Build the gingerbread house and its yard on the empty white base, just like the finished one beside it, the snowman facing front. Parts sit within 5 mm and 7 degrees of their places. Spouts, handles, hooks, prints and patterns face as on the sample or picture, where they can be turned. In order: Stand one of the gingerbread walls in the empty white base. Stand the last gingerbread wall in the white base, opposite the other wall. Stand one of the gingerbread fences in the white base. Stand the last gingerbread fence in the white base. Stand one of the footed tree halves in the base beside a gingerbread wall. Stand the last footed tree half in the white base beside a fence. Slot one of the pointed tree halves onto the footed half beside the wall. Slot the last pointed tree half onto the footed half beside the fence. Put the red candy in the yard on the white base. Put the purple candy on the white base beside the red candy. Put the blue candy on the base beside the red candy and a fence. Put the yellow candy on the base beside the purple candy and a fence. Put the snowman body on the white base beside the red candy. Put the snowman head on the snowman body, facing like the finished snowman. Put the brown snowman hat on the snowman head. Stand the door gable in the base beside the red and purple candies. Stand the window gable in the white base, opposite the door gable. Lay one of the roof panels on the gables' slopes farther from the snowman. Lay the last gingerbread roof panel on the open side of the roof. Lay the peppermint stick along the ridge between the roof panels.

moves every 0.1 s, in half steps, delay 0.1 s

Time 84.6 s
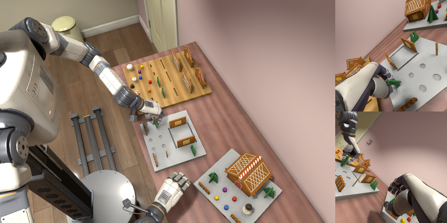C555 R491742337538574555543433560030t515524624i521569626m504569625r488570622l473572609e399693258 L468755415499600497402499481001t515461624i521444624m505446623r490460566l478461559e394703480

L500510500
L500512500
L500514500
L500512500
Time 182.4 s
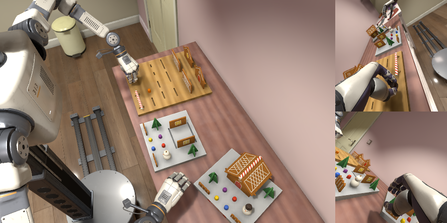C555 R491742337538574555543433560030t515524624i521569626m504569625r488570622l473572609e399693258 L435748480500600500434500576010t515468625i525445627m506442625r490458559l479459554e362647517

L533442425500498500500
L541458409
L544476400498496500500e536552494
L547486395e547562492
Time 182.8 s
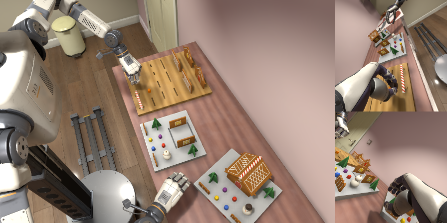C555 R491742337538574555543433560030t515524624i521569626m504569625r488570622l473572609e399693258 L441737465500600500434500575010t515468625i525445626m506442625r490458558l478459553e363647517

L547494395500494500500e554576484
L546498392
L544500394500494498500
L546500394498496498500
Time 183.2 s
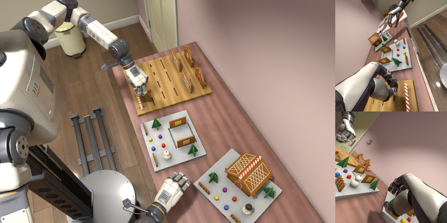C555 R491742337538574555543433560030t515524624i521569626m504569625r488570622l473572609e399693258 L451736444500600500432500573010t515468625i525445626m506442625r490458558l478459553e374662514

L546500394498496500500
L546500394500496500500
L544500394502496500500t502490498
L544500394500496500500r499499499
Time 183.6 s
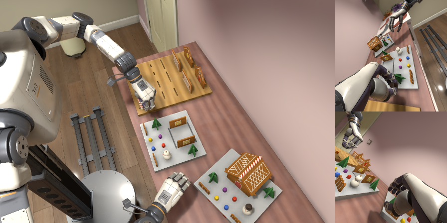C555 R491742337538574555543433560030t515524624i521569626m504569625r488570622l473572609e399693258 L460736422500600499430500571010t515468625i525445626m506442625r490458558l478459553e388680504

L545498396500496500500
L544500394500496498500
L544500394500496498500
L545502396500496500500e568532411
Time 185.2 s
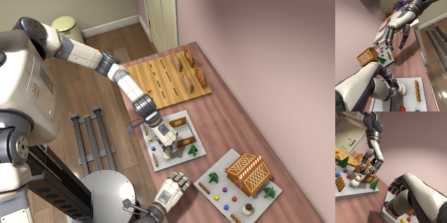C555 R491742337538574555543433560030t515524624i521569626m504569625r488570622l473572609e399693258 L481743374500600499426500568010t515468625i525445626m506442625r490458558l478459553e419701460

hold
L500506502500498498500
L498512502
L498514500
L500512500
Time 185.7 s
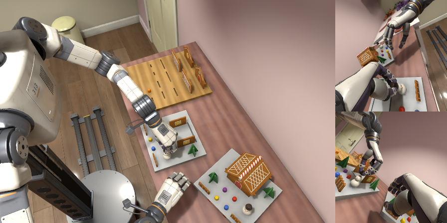C555 R491742337538574555543433560030t515524624i521569626m504569625r488570622l473572609e399693258 L481745374501600499426501567010t515468625i525445626m506442625r490458558l478459553e418701460

L502512500
L500512500
L500508500
L500506500
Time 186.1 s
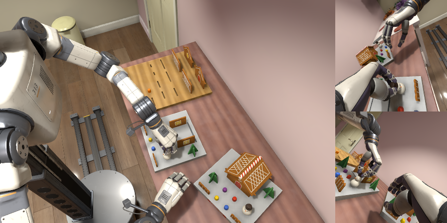C555 R491742337538574555543433560030t515524624i521569626m504569625r488570622l473572609e399693258 L481747374501600499426501567010t515468625i525445626m506442625r490458558l478459553e418702460

Lt503490497l500499499
hold
hold
Lt501495499i499504499m500501500
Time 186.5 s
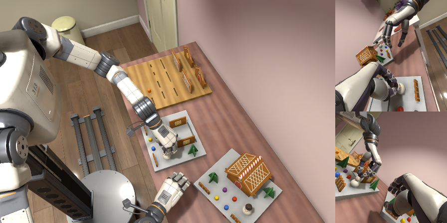C555 R491742337538574555543433560030t515524624i521569626m504569625r488570622l473572609e399693258 L481747374501600499426501567009t515468625i525445626m506442625r489457558l478458552e417702460

L498500500t499500500i500501500m500500501l500501501
Lt500502500i500498500m500498500
L500496500t500504500i500496500m500495500
L500484500t501507500i501488499m500491500r500500502l501500501
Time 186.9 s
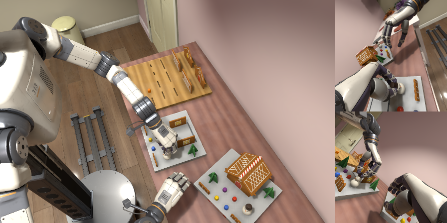C555 R491742337538574555543433560030t515524624i521569626m504569625r488570622l473572609e399693258 L481747374501600499426501567013t514470625i525443627m506441625r489457558l478459553e417702460

L502468502t500504500i500488499m500491500r500502504l500500503
L504448507t500500499i499493499m500496500r500500504l501501505
L508434519i498500500r500502506
L517426541500496500500m500502500l501501503
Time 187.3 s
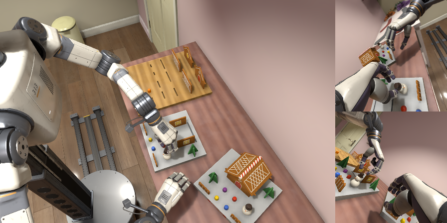C555 R491742337538574555543433560030t515524624i521569626m504569625r488570622l473572609e399693258 L481740375501600499426501567026t515473625i524432625m506433625r490458562l478460557e419701461

L527434568500490500500t500499500l501501502
L536450590500482500500
L540468600500474500500r500500501e492474555
L543484603500470502500
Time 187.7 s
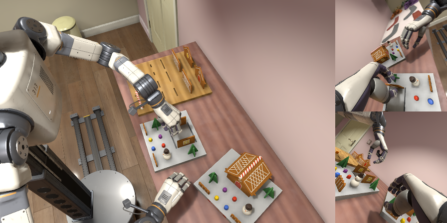C555 R491742337538574555543433560030t515524624i521569626m504569625r488570622l473572609e399693258 L487728389501600499420501560023t515472624i523434626m506435625r490460565l479461559e420695469

L544492605500468502500
L543498603500468500500
L544500605502468500500
L544502605502468500500
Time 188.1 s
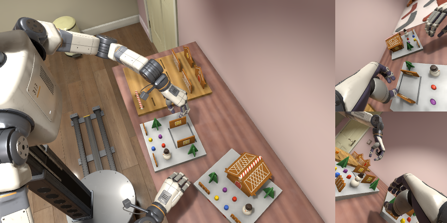C555 R491742337538574555543433560030t515524624i521569626m504569625r488570622l473572609e399693258 L495726410501600499409501541023t515472624i523434626m506435625r490460566l479461559e416692478

L541502604500470500500
L542502605500468500500
L543500603500468500500
L544500605502468500500
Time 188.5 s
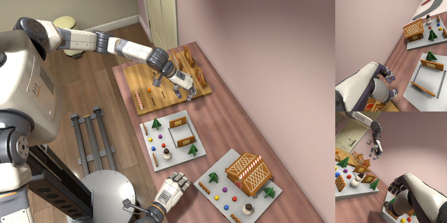C555 R491742337538574555543433560030t515524624i521569626m504569625r488570622l473572609e399693258 L504727431500600500402500521023t515472624i523434626m506435625r490460566l479461559e413689484

L544500605500468500500
L543500603500468500500e503480514
L544500605500468500500
L543500603502470500500
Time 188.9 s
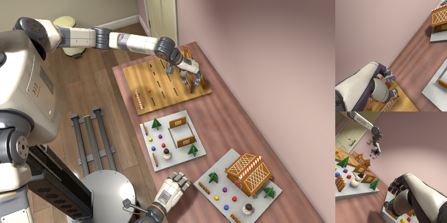C555 R491742337538574555543433560030t515524624i521569626m504569625r488570622l473572609e399693258 L512727452500600500400500498023t515472624i523434626m506435625r490460566l479461559e413686487

L541502604502470500500
L543502603502472500500
L540508598500478500500
L535516586500486500500
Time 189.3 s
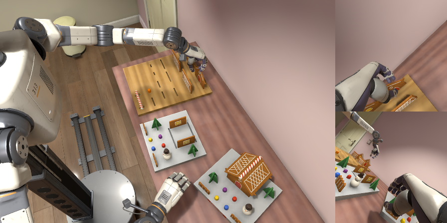C555 R491742337538574555543433560030t515524624i521569626m504569625r488570622l473572609e399693258 L521727473500600500402500479023t515472624i523434626m506435625r490460566l479461559e415683488

L527524568500492500500
L516528537
L507528513
L500520500
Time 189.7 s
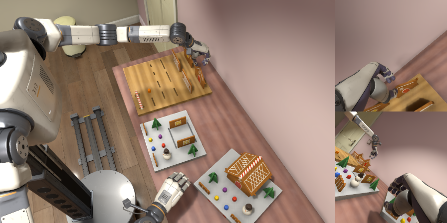C555 R491742337538574555543433560030t515524624i521569626m504569625r488570622l473572609e399693258 L525732485499600499404499474023t515472624i523434626m506435625r490460566l479461559e419681486

hold
hold
L500500500
hold
hold
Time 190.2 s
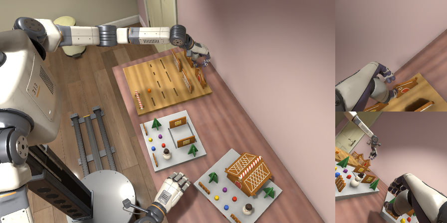C555 R491742337538574555543433560030t515524624i521569626m504569625r488570622l473572609e399693258 L525734485500600500404500474023t515472624i523434626m506435625r490460566l479461559e419682485

hold
L500520500
L498540502
L498548502
L500538502
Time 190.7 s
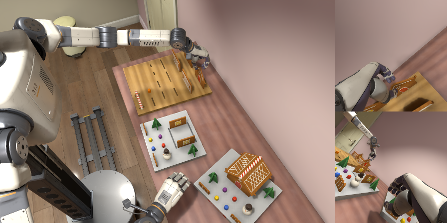C555 R491742337538574555543433560030t515524624i521569626m504569625r488570622l473572609e399693258 L525739485500600500404500474023t515472624i523434626m506435625r490460566l479461559e419683484

L500524498
L500510498
hold
hold
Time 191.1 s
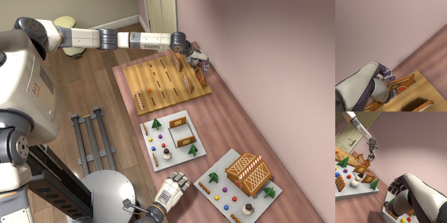C555 R491742337538574555543433560030t515524624i521569626m504569625r488570622l473572609e399693258 L525743485500600500404500474023t515472624i523434626m506435625r490460566l479461559e419685482

hold
Lt500495500i499503500m499504500
hold
Lt500495500i499503500m499504500
Lt501494500i499503500m499504499
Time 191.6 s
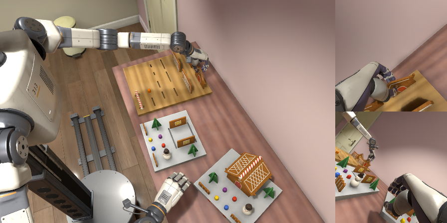C555 R491742337538574555543433560030t515524624i521569626m504569625r488570622l473572609e399693258 L525743485500600500404500474016t515468624i523437626m505438625r490460566l479461559e420685482

Lt501494500i499504500m499505499
Lt501493499i499504499m499505498
Li499505499m500505499
Lt500496500i500505499m500505499
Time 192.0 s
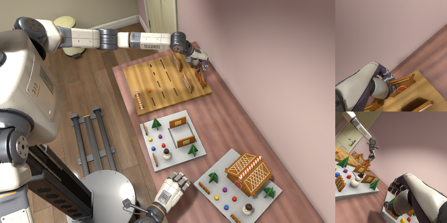C555 R491742337538574555543433560030t515524624i521569626m504569625r488570622l473572609e399693258 L525743485500600500404500474004t516461624i521441625m504443624r490460566l479461559e420685482

Lt500494499i500505499
Lt500491498i500506498m500505498
Lt500489497i500506498m500506497
Li499506498
Lt499490497
L500492500t498491497
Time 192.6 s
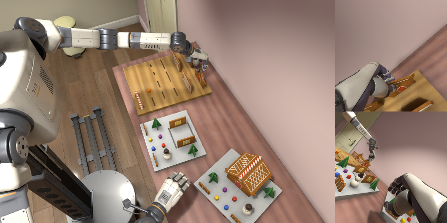C555 R491742337538574555543433560030t515524624i521569626m504569625r488570622l473572609e399693258 L525743485500600500404500474001t516461625i521444625m504445624r490460566l479461559e420685482

L500478500
L500464502
L500458500
L500466500
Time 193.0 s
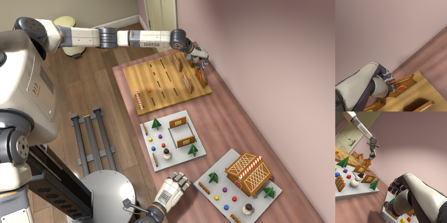C555 R491742337538574555543433560030t515524624i521569626m504569625r488570622l473572609e399693258 L525738485500600500404500474001t515461625i521444625m504445624r490460566l479461559e419684484

L502480498
hold
hold
hold
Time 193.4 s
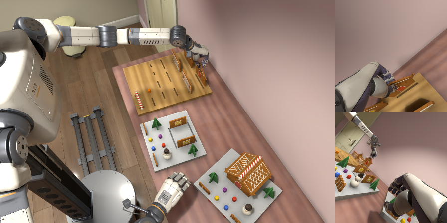C555 R491742337538574555543433560030t515524624i521569626m504569625r488570622l473572609e399693258 L525735485500600500404500474001t515461625i521444625m504445624r490460566l479461559e419683485

hold
L498476498
L497452495e496484517
L492428481e495478524
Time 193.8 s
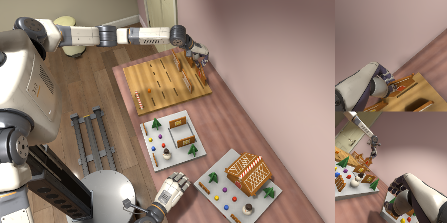C555 R491742337538574555543433560030t515524624i521569626m504569625r488570622l473572609e399693258 L525732485500600500404500474001t515461625i521444625m504445624r490460566l479461559e419682485

L484422463
L470432437
L461452416
L453476400
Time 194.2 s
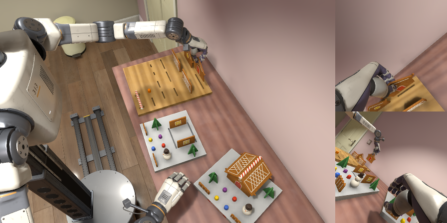C555 R491742337538574555543433560030t515524624i521569626m504569625r488570622l473572609e399693258 L521719476500600500404500474001t515461625i521444625m504445624r490460566l479461559e417679489

L453492398498502502500
L452500394
L452500396
L452500396498502502500e505520478
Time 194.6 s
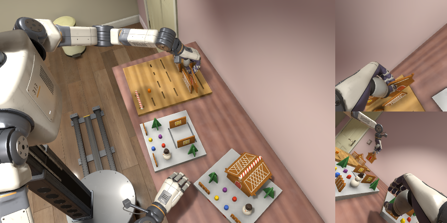C555 R491742337538574555543433560030t515524624i521569626m504569625r488570622l473572609e399693258 L512717455500600499403499474001t515461625i521444625m504445624r490460566l479461559e415683488

L452502396e508520474
L452500396498500502500e512520469
L452500394498500502500
L452500394498502502500
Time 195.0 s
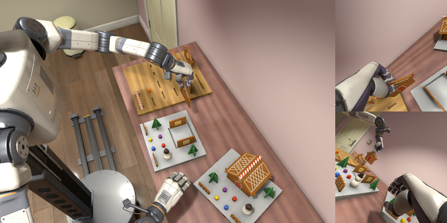C555 R491742337538574555543433560030t515524624i521569626m504569625r488570622l473572609e399693258 L502717434499600499403498475001t515461625i521444625m504445624r490460566l479461559e417688482

L452500396498502502500
L450502396498502502500
L453508398
L457530405
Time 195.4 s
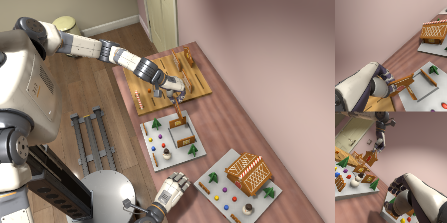C555 R491742337538574555543433560030t515524624i521569626m504569625r488570622l473572609e399693258 L492717413498600498403497476001t515461625i521444625m504445624r490460566l479461559e420693472

L463552418498500502500e498530453
L476568448e488526472
L488570472498502500500e480522486
L494560491e481518496
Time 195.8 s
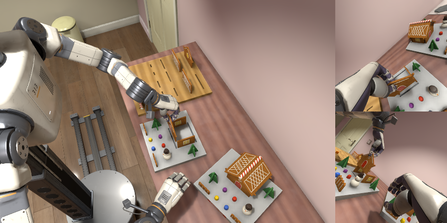C555 R491742337538574555543433560030t515524624i521569626m504569625r488570622l473572609e399693258 L486728399496600497403496476001t515461625i521444625m504445624r490460566l479461559e420699463

L498542498e485510499
L500522502
hold
hold
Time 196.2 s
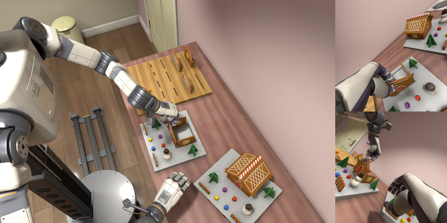C555 R491742337538574555543433560030t515524624i521569626m504569625r488570622l473572609e399692258 L486735398497600497403496477001t515461625i521444625m504446624r490460566l479461559e417701462

hold
hold
L504510501498500502500
L511522502499500504500
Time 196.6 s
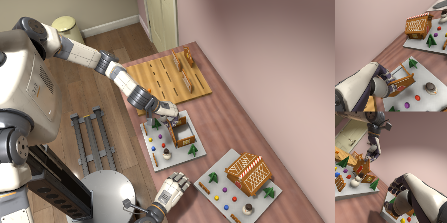C555 R491742337538574555543433560030t515524624i521569626m504569625r488570622l473572609e399693258 L486735398497600497403496477001t515461625i521444625m504446624r490460566l479461559e417701462

L508524500499500504500
L504516499
L500510500
L500510500
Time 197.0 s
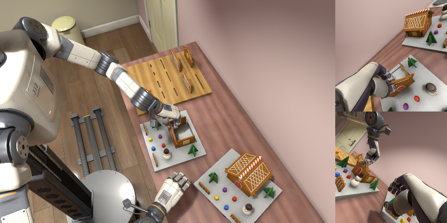C555 R491742337538574555543433560030t515524624i521569626m504569625r488570622l473572609e399693258 L487740398494600496403493477001t515461625i521444625m504446624r490460566l479461559e417702461

L500512502
L500512500
L500510500
L500508500
